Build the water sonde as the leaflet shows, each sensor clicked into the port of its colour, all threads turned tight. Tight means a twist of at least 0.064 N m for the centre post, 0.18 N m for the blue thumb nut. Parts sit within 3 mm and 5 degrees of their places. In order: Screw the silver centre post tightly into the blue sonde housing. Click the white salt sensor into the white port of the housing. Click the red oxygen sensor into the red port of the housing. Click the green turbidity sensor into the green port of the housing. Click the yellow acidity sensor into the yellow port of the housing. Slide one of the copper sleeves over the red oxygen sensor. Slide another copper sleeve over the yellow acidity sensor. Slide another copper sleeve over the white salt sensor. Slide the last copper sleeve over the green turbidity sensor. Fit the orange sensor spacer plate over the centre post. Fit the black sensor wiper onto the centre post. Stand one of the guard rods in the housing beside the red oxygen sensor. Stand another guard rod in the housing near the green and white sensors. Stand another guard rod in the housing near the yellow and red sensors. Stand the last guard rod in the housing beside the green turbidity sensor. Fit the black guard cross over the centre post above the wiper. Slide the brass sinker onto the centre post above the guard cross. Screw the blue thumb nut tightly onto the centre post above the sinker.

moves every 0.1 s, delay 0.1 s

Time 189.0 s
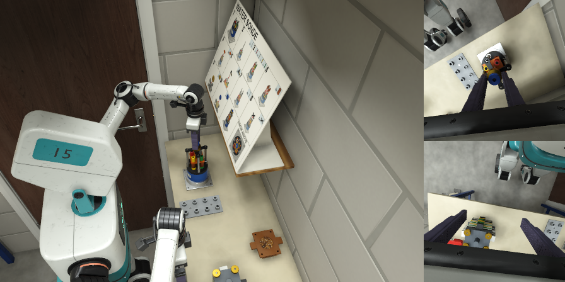C546 R477753358500600500475500597128e468699284 L487759491500600500513500599033e419711515

L500499500500496500500
L501499500500477500500
L501500500500457500500e498495499
L500500499500449500500
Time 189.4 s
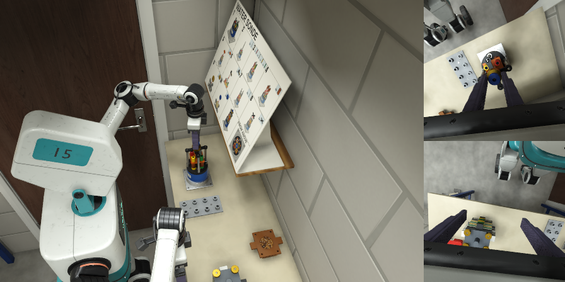C546 R477753358500600500475500597128e468699284 L487759491500600500489500599033e418710515

L499500499500447500500
L500500500500447500500e498494498
L500500501500447500500
L500500500500447500500
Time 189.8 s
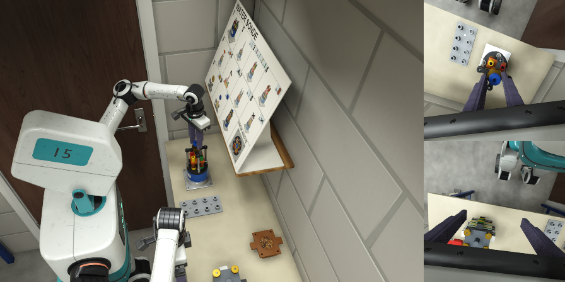C546 R477753358500600500475500597128e468699284 L487759491500600500421500561033e418708514

L500500500500447500500
L500500500500447500500e498493498
L500500500500447500500
L500500500500447500500
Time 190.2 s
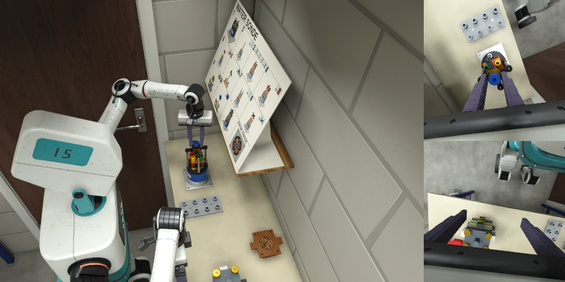C546 R477753358500600500475500597128e468698284 L487759491500600500401500484033e417705514

L500500500500446500500e497494498
L500500500500446500500
L500500500500447500500
L500500500500447500500e497492497
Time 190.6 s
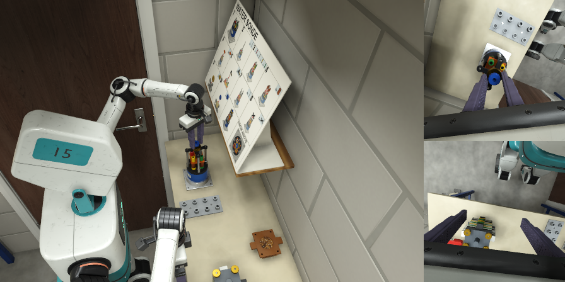C546 R477753358500600500475500597128e468698284 L487759491499600500444499417033e416703513

L500500500501447500500
L500500500501447500500
L500500499500447500500
L500500500500447500500e497492496
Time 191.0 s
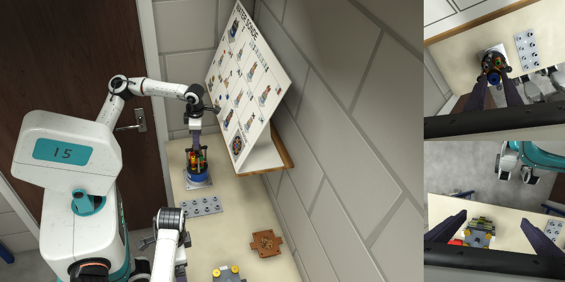C546 R477753358500600500475500597128e468698284 L487759491500600500522500402033e415700512

L500500500500447500500
L500499500500447499500e499498499
L500500500501451500500
L500501501500469500500
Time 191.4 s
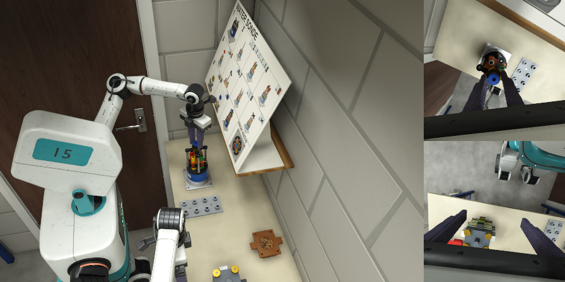C546 R477753358500600500475500597128e468699284 L487759491500600500585500448033e415698510

L500500500500489500500
hold
L500500500500501500467
hold
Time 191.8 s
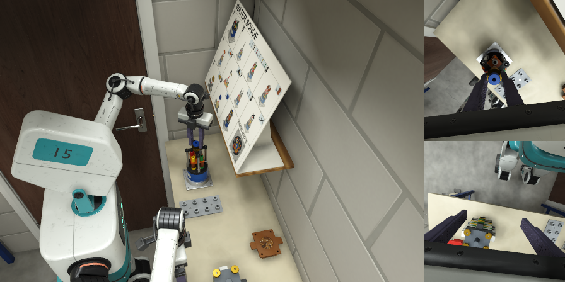C546 R477753358500600500475500597128e468699284 L487759491500600500593500464033e415698510

L500500500500500500500
hold
hold
hold
